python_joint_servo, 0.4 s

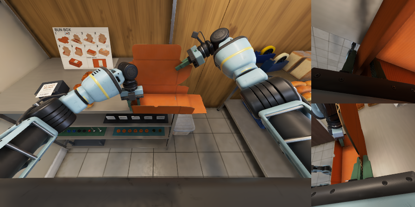R joints 104 14 -43 34 98 -91 -73, 686 -118 1017, -2 79 -61, 100 0 -3, 3. L joints 94 18 -68 70 79 -104 60, 540 114 854, -27 -5 -96, 18 -98 0, 34. Torso joints 413. Base. Head 0 50. Camera 186 0 1315, 64 0 -77, 0 -100 0
right.servo_j([1.814, 0.245, -0.748, 0.591, 1.703, -1.586, -1.275])
right.gripper.move(0.003)
left.servo_j([1.642, 0.317, -1.191, 1.225, 1.383, -1.823, 1.044])
left.gripper.move(0.034)
torso.move(0.413)
base.move(0.000, 0.000, 0.000)
head.move(-0.001, 0.874)

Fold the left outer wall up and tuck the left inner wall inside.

right.servo_j([1.807, 0.250, -0.740, 0.607, 1.705, -1.583, -1.269])
right.gripper.move(0.000)
left.servo_j([1.704, 0.273, -1.288, 1.096, 1.473, -1.846, 0.808])
left.gripper.move(0.019)
head.move(0.002, 0.873)
